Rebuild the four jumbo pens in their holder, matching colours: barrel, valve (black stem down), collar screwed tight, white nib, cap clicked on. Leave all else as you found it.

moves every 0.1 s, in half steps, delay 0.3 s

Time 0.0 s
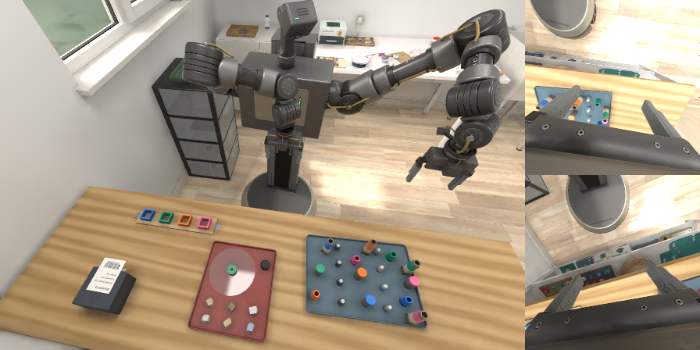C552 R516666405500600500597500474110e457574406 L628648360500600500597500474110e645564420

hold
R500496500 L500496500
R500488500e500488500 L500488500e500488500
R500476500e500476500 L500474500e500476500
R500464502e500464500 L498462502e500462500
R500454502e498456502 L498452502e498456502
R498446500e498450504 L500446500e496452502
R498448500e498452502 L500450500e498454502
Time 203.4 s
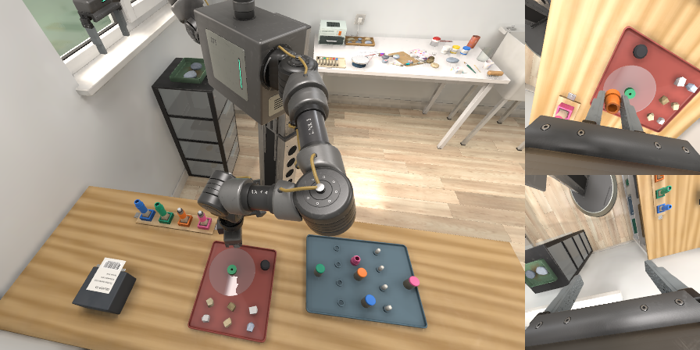C552 R382574445494600507477505403110e389501505 L470680331500600500509500400027e516586306

L395488559502488502500
L397488557502488500500e387492538
L397488559500488500500e384476547
L395488557500488500500e387472558
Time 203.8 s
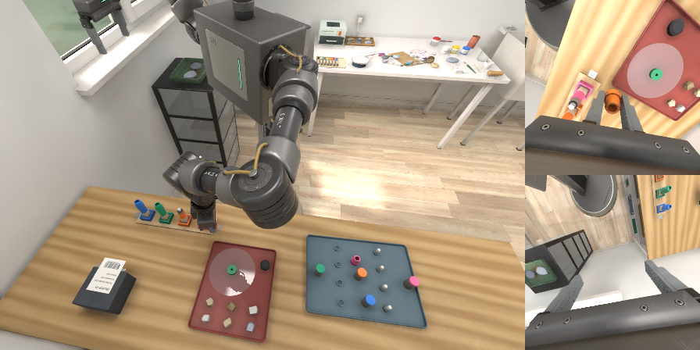C552 R382574445494600507477505403110e389501505 L449677343500600500518500402027e491584311

L406494552500490502500
L423502542500492502500
L451514527
L472520513
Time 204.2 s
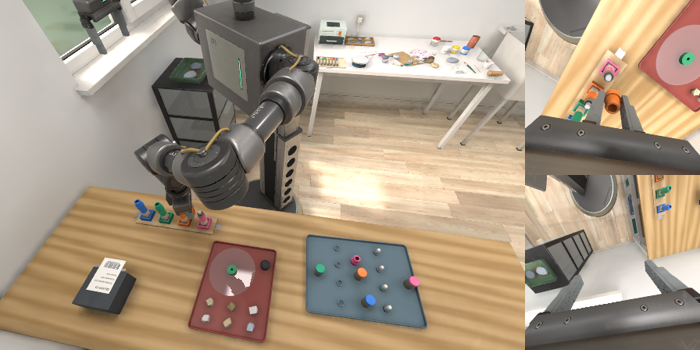C552 R382574445494600507477505403110e389501505 L429675355501600500526500403027e469580322

L491518505
L498512502
hold
hold
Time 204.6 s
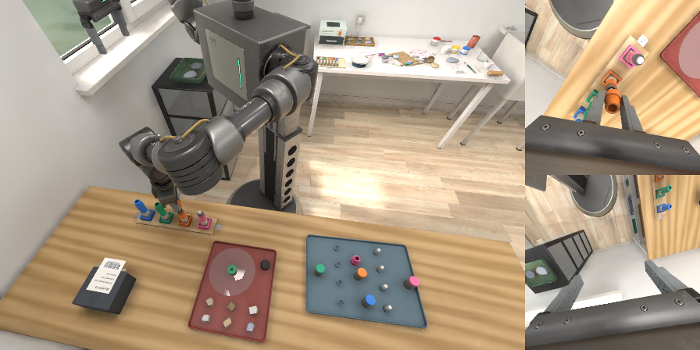C552 R382574445494600507477505403110e389501505 L420678360500600500528500404027e463583326

hold
hold
L502512498
L500524500
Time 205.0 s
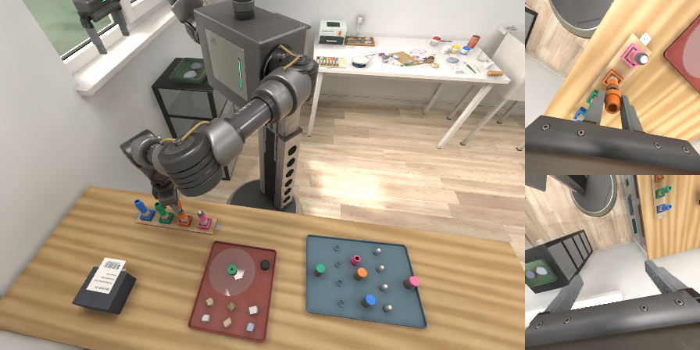C552 R382574445494600506477505403110e389501505 L420679360500600500528500404027e463584326

L500532500
L500528500
L500520500
L500512500
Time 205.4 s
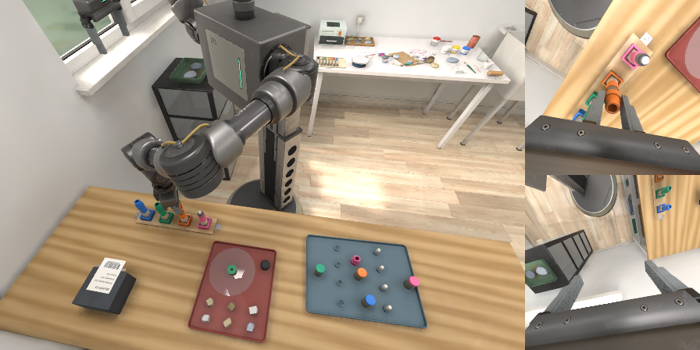C552 R382574445494600507477505403110e389501505 L420683360500600500528500404027e463587327

hold
hold
hold
hold
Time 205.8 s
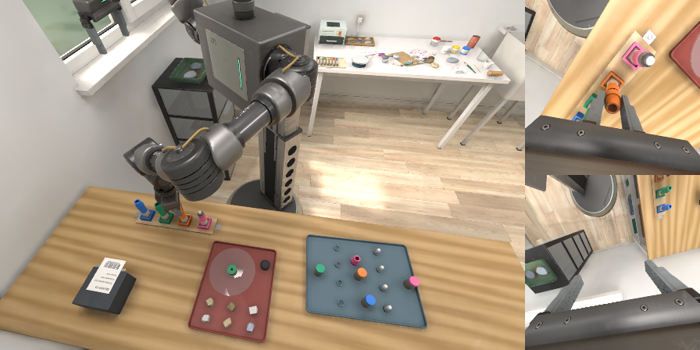C552 R382574445494600506477505403110e389501505 L420686360499600500528500404027e463589327

L502502500500546498500e491486505
L502502500500592498500
L502502500500618500500
L502502500500620500500e489478507
L500502500500620500500
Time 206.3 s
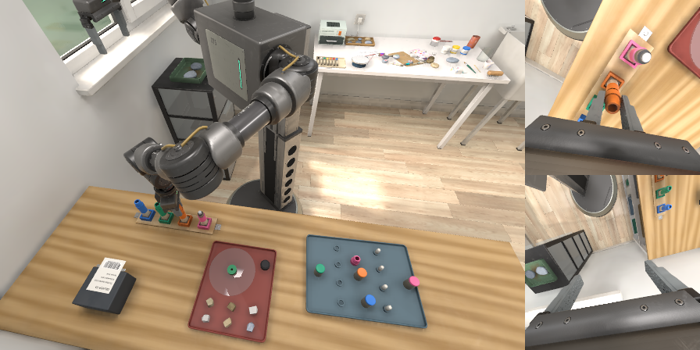C552 R382574445494600506477505403110e390501505 L420686360500600500500500400027e462586327

L500504500500620500500e485470510
L500502500500620500500
L500502500498620500500
L500502498500620500500e496492504
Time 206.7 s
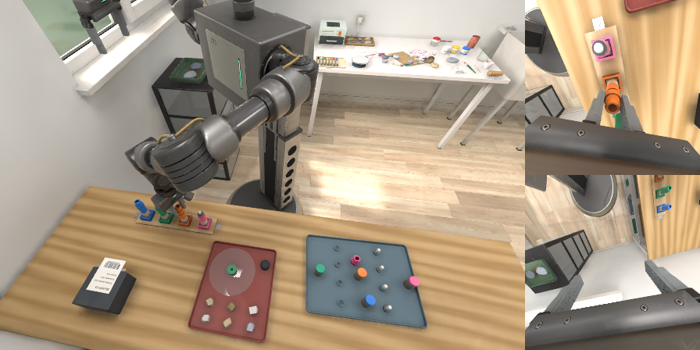C552 R382574445494600507477505403110e389501505 L420686360500600500426500432027e460582329

L500504498500622500500
L500502498500620500500e502508498
L500504500498620500500
L500502500500620500500e500506500
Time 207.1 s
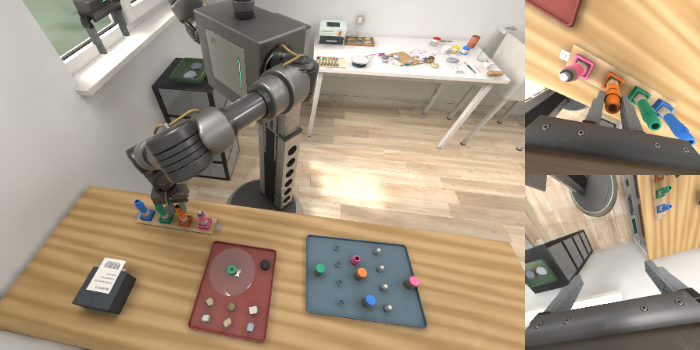C552 R382574445494600506477505403110e389501505 L420686360500600501400500509027e458578330

L500502498500620500500
L500502500500620500500e500498498
L500504500500620500500e500502498
L500502500500620500500e502504496
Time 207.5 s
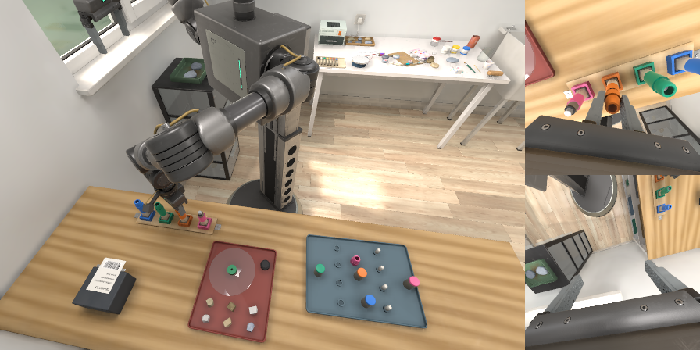C552 R382574445494600506477505403110e389501505 L420686360500600500439500579027e458579330

L500502500500622500500e502510498
L500502500500620500500
L500502500500620500500e500504500
L500502500500620500500
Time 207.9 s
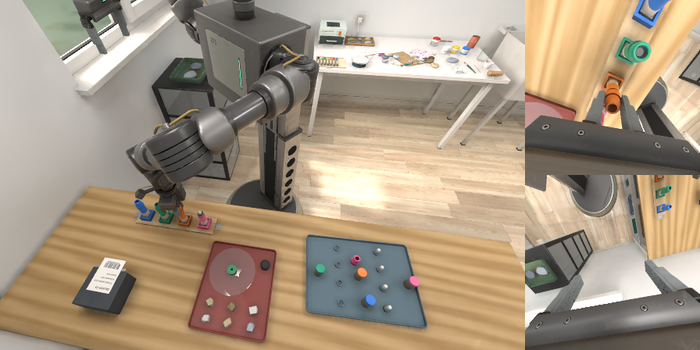C552 R382574445494600506477505403110e389501505 L420686360500600500517500599027e458579330

L500502502500620500500e502506496
L500502502500620500500
L500504502502620500500e500502500
L500504500502622498500e498500502
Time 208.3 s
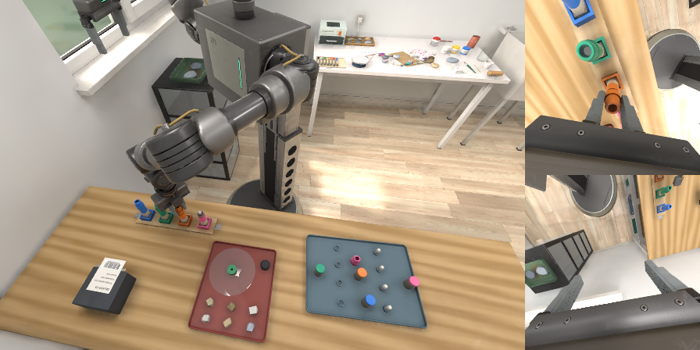C552 R382574445494600506477505403110e389501505 L420686360500600499584500555027e458579330

L500502500500612500500
L500502502500574500500
L500502502500532500500
hold
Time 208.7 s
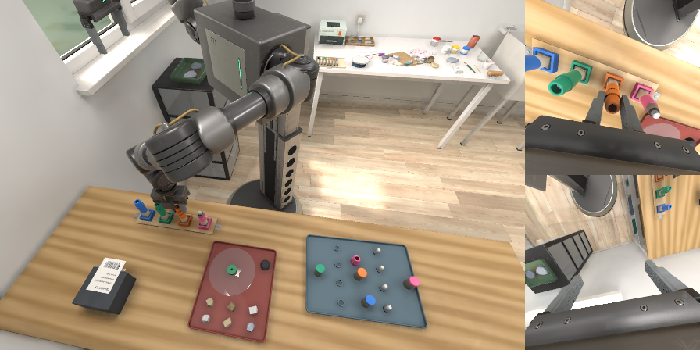C552 R382574445494600506477505403110e389501505 L420686360500600500597500477027e458578331

hold
L500502500502498500510
hold
hold
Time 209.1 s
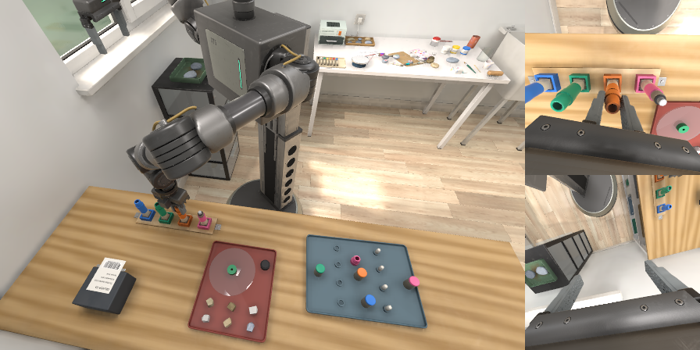C552 R382574445494600507477505403110e389501505 L420686360500600499593500463027e457577331

hold
L500500500500492500500
L500500500500458500500
L500500500500418500500
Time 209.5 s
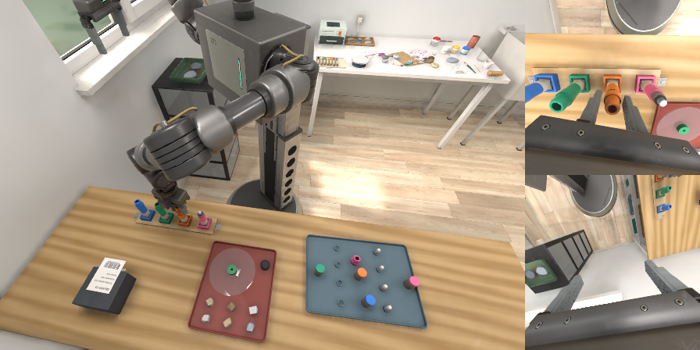C552 R382574445494600507477505403110e389501505 L420686360500600500593500463037e457578331

L500500500500394500500
L500500500500390500500
L500500500500390500500
L500500500500388500500
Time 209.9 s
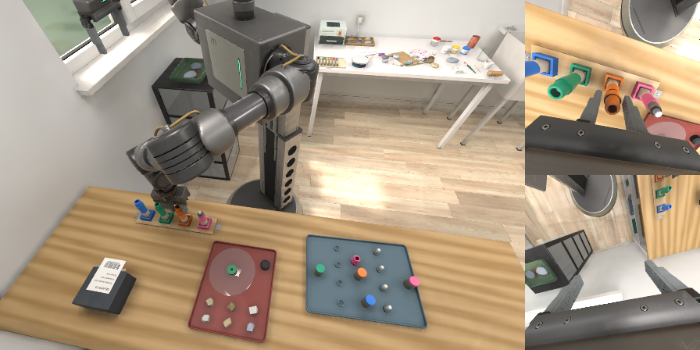C552 R382574445494600506477505403110e389501505 L420686360500600500600500509037e459581330

L500500500500388500500
L502500500500388500500
L502500500500388500500
L500500500500390500500e506516497
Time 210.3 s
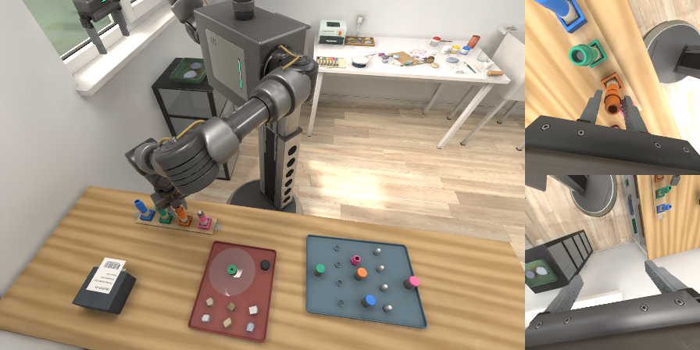C552 R382574445494600506477505403110e389501505 L419686360500600500566500575037e461586328

L500500500500388500500
L500500500500390498500
L502500502500390498500
L500500500500388500500e498506502
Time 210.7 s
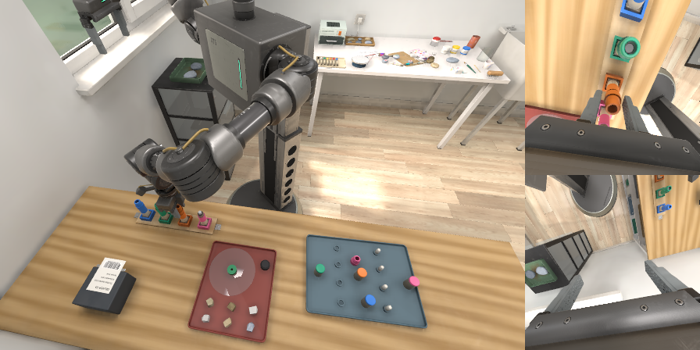C552 R382574445494600507477505403110e389501505 L420686360499600500495500600037e463590327

L500500500500388500500e500500500
L500500500500388500500
L500500500500390500500e496494502
L500500500498390500500
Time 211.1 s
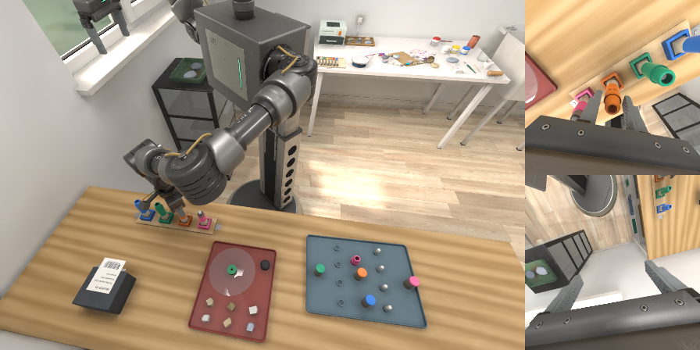C552 R382574445494600507477505403110e389501505 L420686360500600500427500568037e463592327

L498498500500388500500e500496500
L502500502500388500500e498498502
L502500498500388500500
L500500500500390500500e498506502
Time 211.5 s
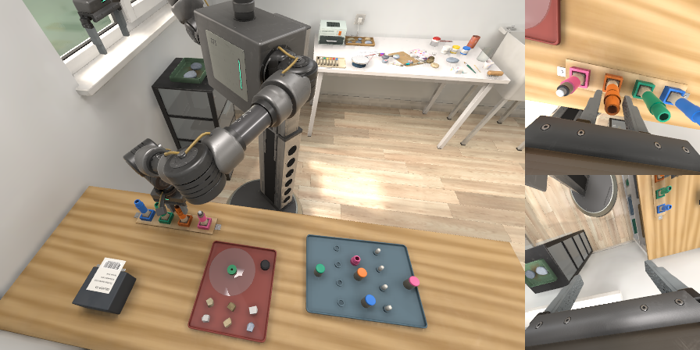C552 R382574445494600507477505403110e390501505 L419686360500600500400500499037e463592327

L500500500500390500500e500498500
L500500500500392500500
L502500500500414500500
L500500500500440500500
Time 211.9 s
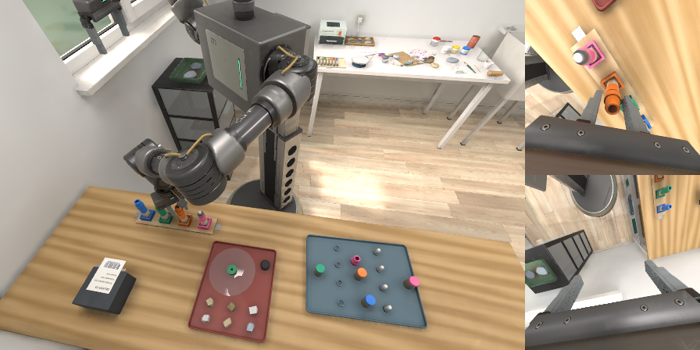C552 R382574445494600507477505403110e389501505 L420686360500600500429500430037e463592327

L500498500500470500500
L500500500
hold
L500500500500500500463
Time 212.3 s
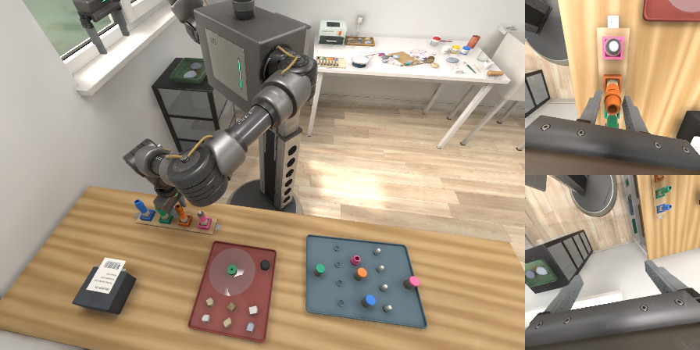C552 R382574445494600507477505403110e389501505 L420686360500600500467500406037e464594327

hold
hold
hold
L500500500500508500500e496492502
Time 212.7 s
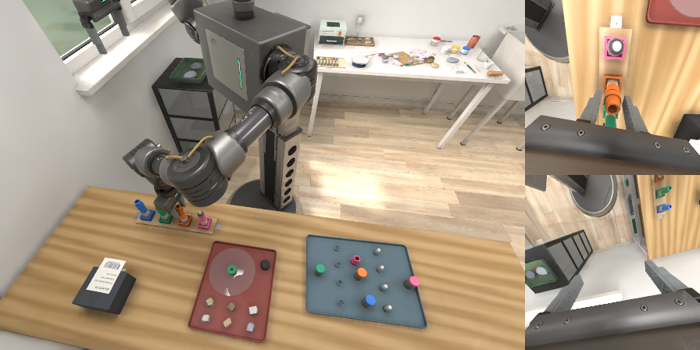C552 R382574445494600507477505403110e389501505 L420686360500600500468500405029e464594327

L500500500500546500500e494482501
L500500500500586500500
L500500500500612500500
L500500500500618500500
